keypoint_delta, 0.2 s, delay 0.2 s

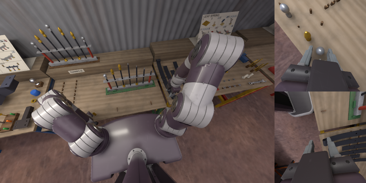R 248 627 337, 0 100 -1, -18 1 98, 46. L -472 862 224, -51 77 39, 61 0 79, 51. Base. Camera 903, 0 87 48, 100 0 0

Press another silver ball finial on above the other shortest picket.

R500500500500500500500501500 L493509504500500501500500501 B500500500
